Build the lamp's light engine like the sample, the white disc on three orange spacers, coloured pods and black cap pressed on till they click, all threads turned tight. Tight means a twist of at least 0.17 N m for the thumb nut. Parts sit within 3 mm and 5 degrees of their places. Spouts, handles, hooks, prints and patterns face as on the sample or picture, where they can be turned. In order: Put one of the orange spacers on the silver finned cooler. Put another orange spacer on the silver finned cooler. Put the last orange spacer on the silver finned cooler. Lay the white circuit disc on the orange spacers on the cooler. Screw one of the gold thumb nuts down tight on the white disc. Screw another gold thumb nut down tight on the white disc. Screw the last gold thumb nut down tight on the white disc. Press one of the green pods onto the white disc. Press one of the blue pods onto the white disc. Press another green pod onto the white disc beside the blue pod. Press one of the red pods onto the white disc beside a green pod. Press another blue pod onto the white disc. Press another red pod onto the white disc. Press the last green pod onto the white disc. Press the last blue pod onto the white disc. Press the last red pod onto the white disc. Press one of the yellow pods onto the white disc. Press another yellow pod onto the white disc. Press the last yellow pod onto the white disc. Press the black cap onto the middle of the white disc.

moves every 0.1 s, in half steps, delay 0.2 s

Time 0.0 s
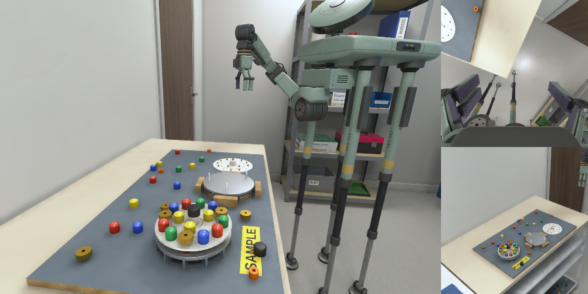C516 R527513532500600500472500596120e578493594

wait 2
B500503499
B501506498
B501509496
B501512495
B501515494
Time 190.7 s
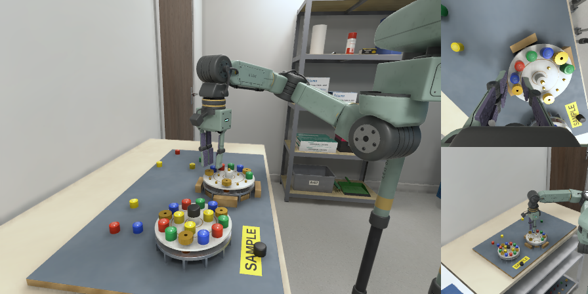C516 R496554404500600500583500445028e560505464

R436490424500482500500
R433502423500480500500
R433508423501480502500
R433514423501482502500
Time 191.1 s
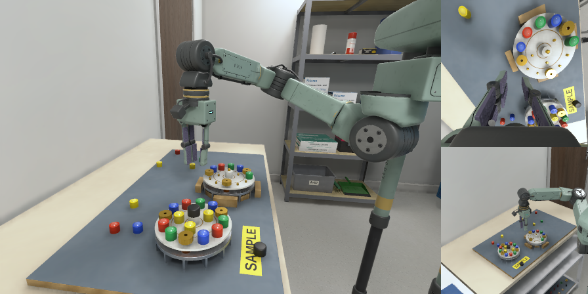C516 R483549389501600500589500455028e543503451

R433518423498482501500
R430522421498480501500
R430524421499480503500
R433526423499482503500
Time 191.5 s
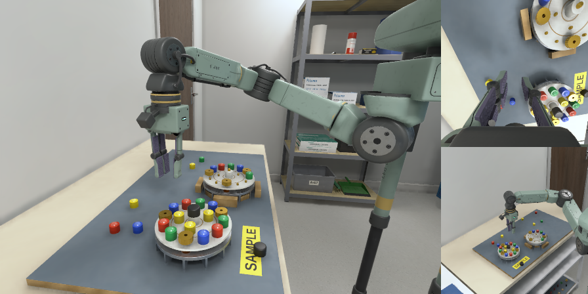C516 R469552373501600500595499468028e528505435

R437530427499482503500
R444532437501484502500
R456528450501488502500
R474524470
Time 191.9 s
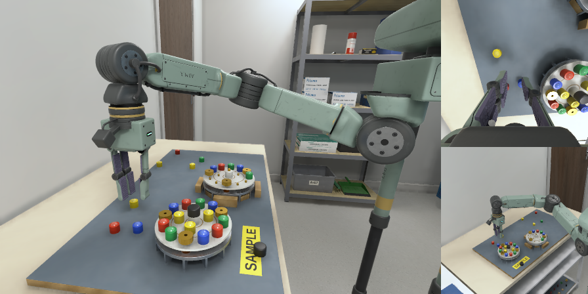C516 R455558356501600500598499482028e518509417

R486522489499496503500
R495518498
R497512499
R500506500
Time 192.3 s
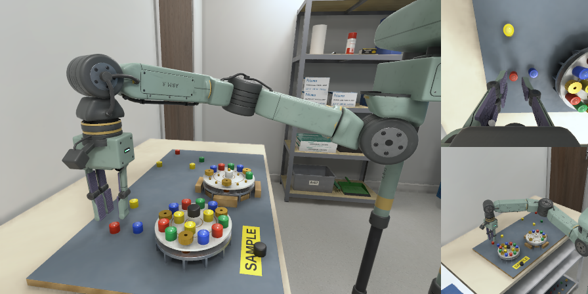C516 R450563350500600500599500486028e516512412

hold
hold
hold
R500512500
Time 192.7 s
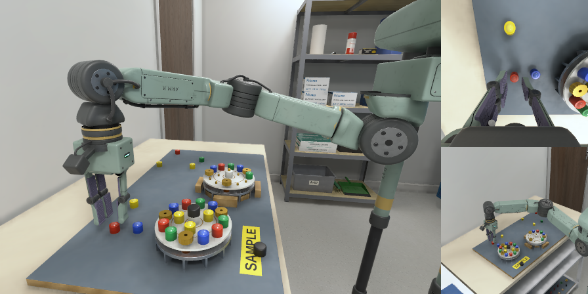C516 R450564350500600500599500487028e516512412

R500524500
R500524500
R500518500
hold
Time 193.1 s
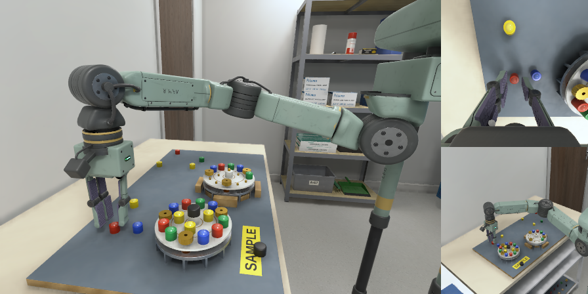C516 R450567350500600500599500487028e515514412

hold
R500500500
hold
R500500500500500500472
hold
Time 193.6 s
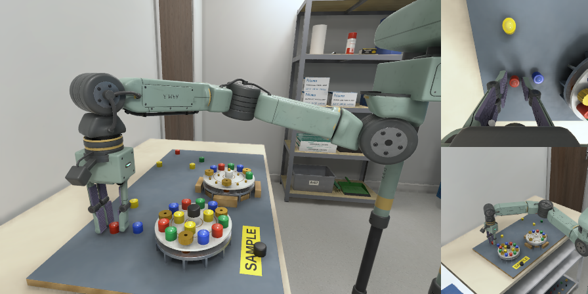C516 R450569350500600500599500487028e515515413

hold
hold
hold
hold
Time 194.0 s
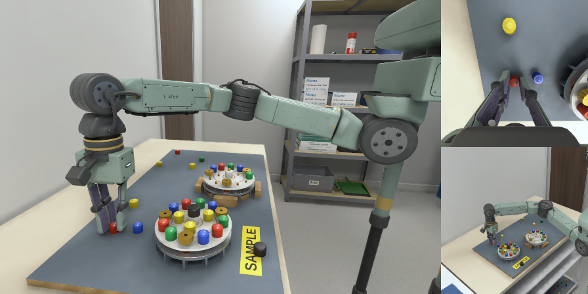C516 R450569350500600500599500487018e515515413

hold
hold
R503484503
R509466509500498500500
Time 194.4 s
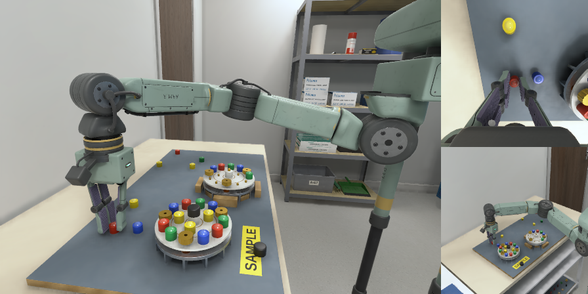C516 R450569350500600500599500487017e515515413

R527450525500492500500
R545442542500486500500
R563448558500482500500
R572458564501478497500
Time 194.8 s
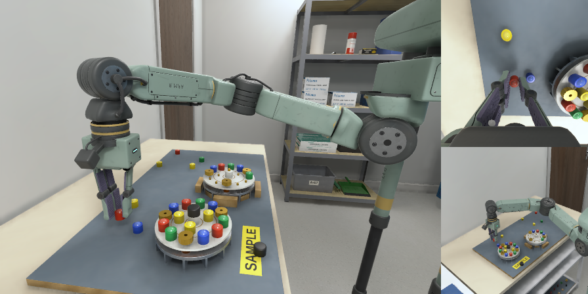C516 R455559355499600500600501492017e519509419

R575472570501478497500
R577480571501478497500
R578486573499476498500
R578490573499476498500
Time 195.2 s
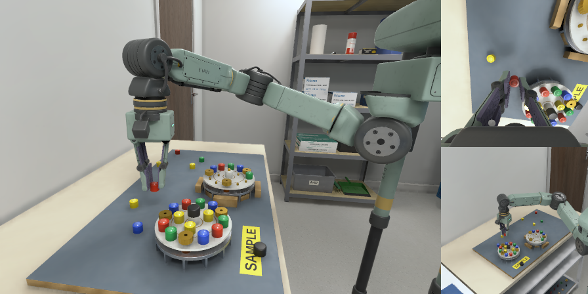C516 R471552370499600500600501508017e530506437

R577496571501476497500
R577500571501476497500
R569504561501478497500
R555508550501484497500e548522544
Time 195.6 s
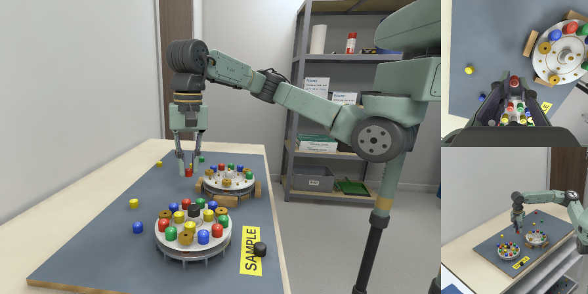C516 R487551385499600500597501525017e544507454

R533514531501490497500
R515518515
R507516506499498498500
R503512501
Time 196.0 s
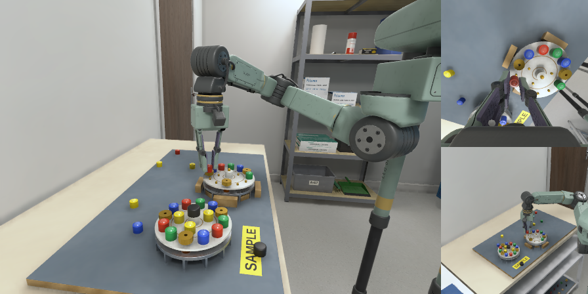C516 R495553392500600500594500533017e552511461

hold
hold
hold
R497506499
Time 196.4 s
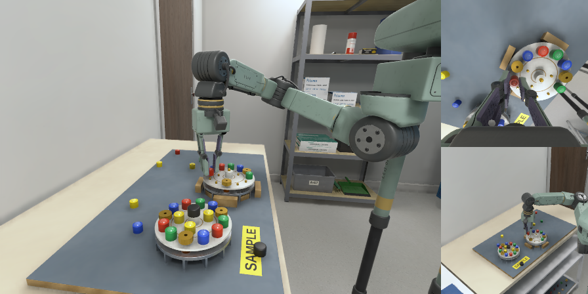C516 R496555392500600500594500534017e552512461

R497514499
R500516500
R500514500
R500516500
R500520500
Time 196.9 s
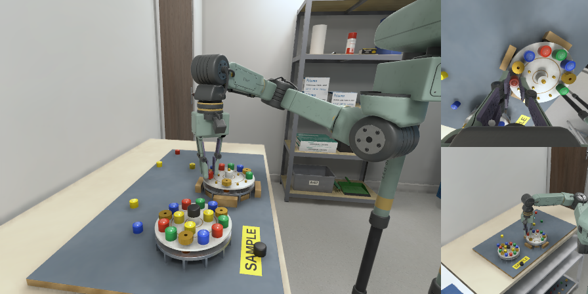C516 R496557392500600500594500534017e552513461

R500520500
R500526500
R500528500
hold
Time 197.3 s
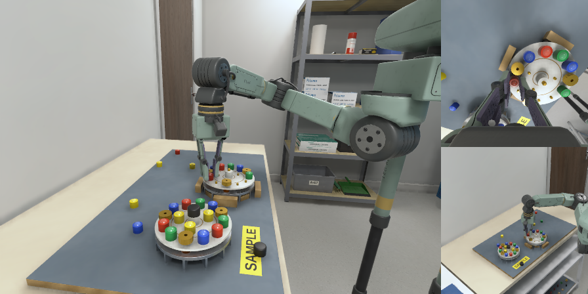C516 R496558392500600500594501534017e552513462

hold
R498520501
R498512501
R498504501
R500500500
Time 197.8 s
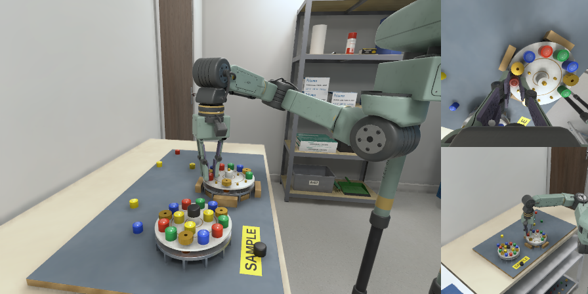C516 R496558392500600500594500534017e552513462

R500498500
hold
hold
R498498501500500500511
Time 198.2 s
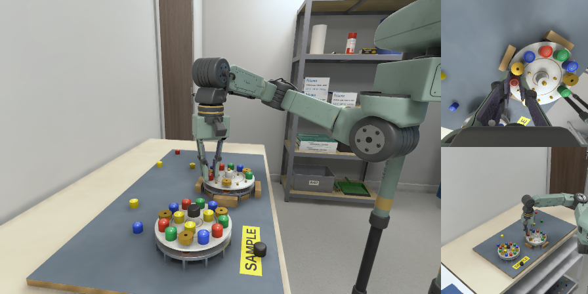C516 R496558392500600500594500534017e552513462

hold
hold
hold
hold
hold
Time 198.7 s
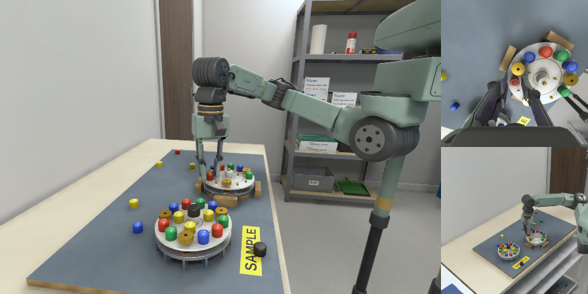C516 R495558392500600500594500534028e552513462

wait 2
R501484502
R500470509
R494462536502496499500e528454505
R488464567500494500500e543458514
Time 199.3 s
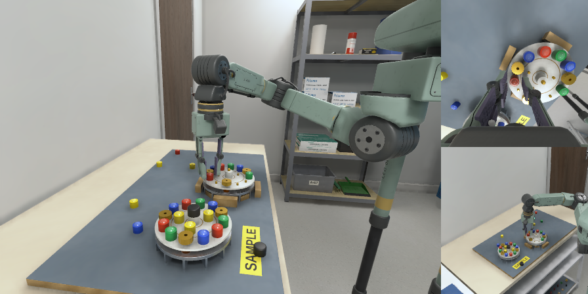C516 R496555393500600500594500534028e552512462

R485474590500492500500
R484488601500490500500
R481498605500490500500e544498520
R482504607500490500500e547486517
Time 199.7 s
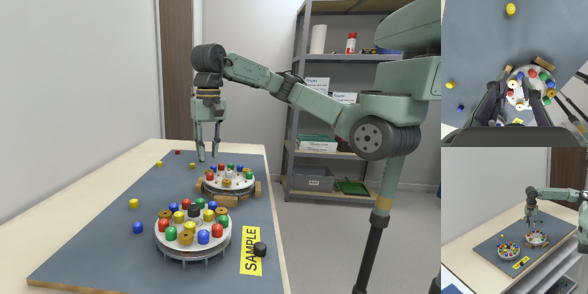C516 R492549411500600500592500539028e562508466

R482510607503490501500e537496514
R481516609503490501500
R482524607500490500500
R483530599500490500500
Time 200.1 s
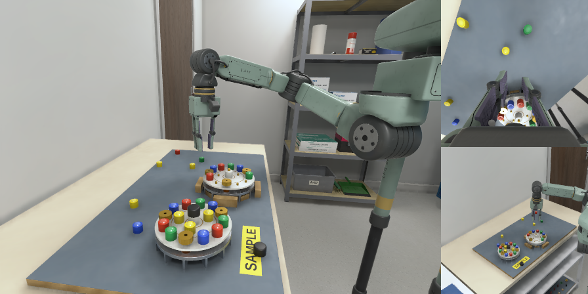C516 R488551434500600500589500546028e570508469

R486538583503492501500
R489544564503494501500
R492538536
R498530514
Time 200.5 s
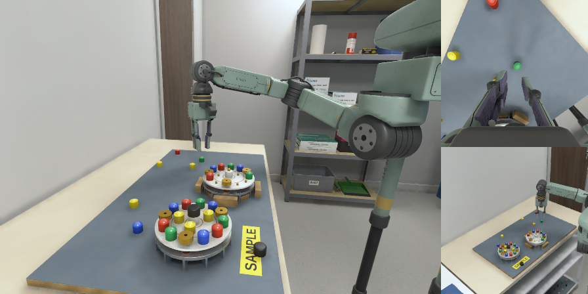C516 R485559452500600500586500552028e572514472

R501520502
R500512500
hold
hold
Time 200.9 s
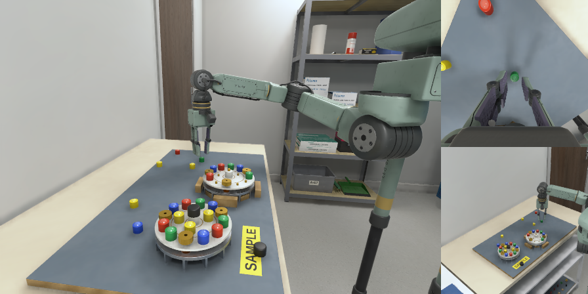C516 R485564454500600500586500552028e572516472

hold
R500512500500498500500
R500524500
R500524500
R500516500
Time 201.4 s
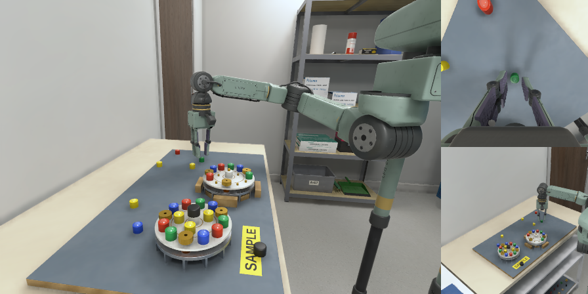C516 R485566454500600500585500553028e573517472

R500508500
hold
hold
R500500500500500500472
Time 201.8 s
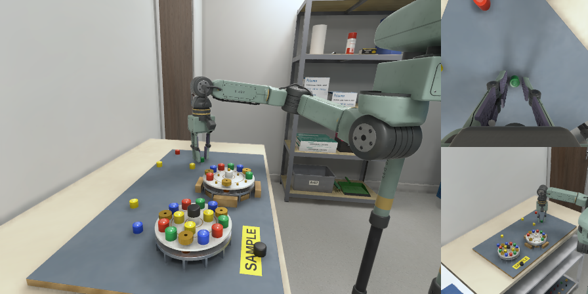C516 R485569454500600500585500553028e573518473

hold
hold
hold
hold
hold
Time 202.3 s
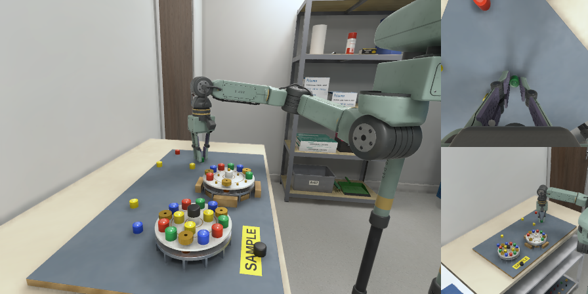C516 R485569454500600500585500553018e573518473

hold
hold
R503486488
R507472471500498500500
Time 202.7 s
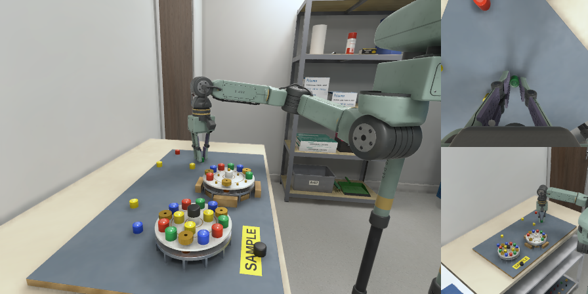C516 R485569454500600500585500553017e573518473

R512460444500494500500
R516456418500492500500
R521458403500490500500
R523462398499490498500
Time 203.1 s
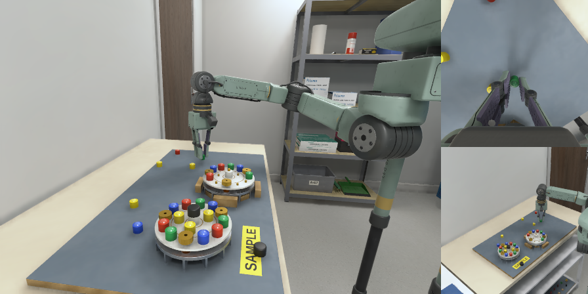C516 R486563448500600500584500554017e572516472

R524466395497490499500
R522468396497490499500
R521472394499490498500
R523476394500490500500
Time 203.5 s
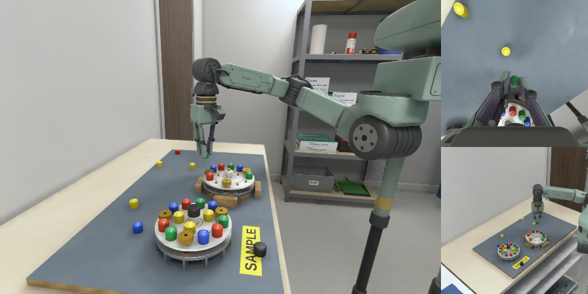C516 R492554424499600500579500561017e567509469

R523482394498490501500
R525488393497488499500
R521500405499490498500
R515514421500492500500
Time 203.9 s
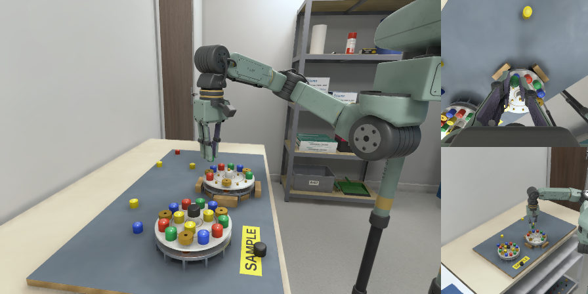C516 R497549401499600500574500567017e558504463

R509522452
R505524481
R500520496497500499500
R500514500
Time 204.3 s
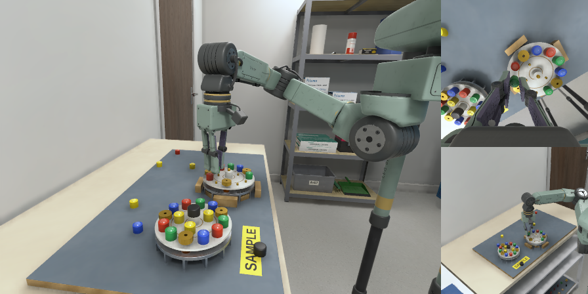C516 R500552387500600501571500570017e553504459

hold
hold
R498500501
hold
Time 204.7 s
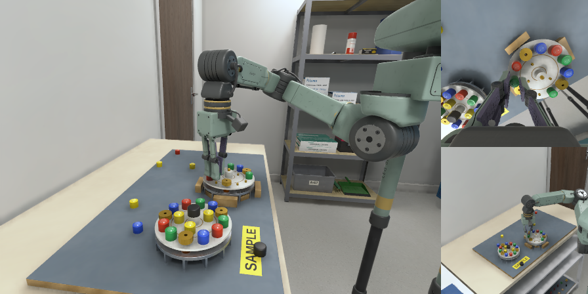C516 R500555387500600500571500570017e552505459

hold
hold
R500506500
R501514502
R501516502
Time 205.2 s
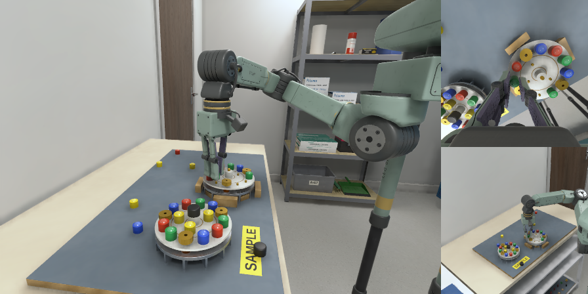C516 R500555387500600500571500570017e552505459

R500514500
R500514500
R500518500
R500522500
